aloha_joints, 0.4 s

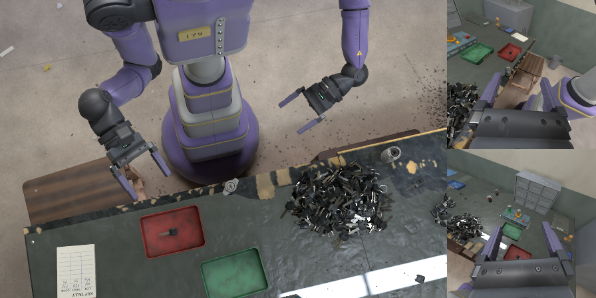R joints 2 -7 28 144 46 -84 131, 343 -171 460, 89 37 -26, 43 -86 28, 68. L joints -22 49 -11 88 -42 59 -114, 228 176 255, 34 -91 -24, -93 -37 8, 68. Torso joints 587. Camera 496 -64 1363, -20 5 -98, 22 97 1
[-0.376, 0.857, -0.193, 1.542, -0.736, 1.037, -1.989, 1.00, 0.039, -0.115, 0.494, 2.515, 0.796, -1.469, 2.286, 1.00, 0.587]

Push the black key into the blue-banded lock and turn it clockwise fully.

[-0.388, 0.854, -0.174, 1.559, -0.747, 1.037, -1.973, 1.00, 0.049, -0.109, 0.491, 2.522, 0.792, -1.479, 2.300, 1.00, 0.578]
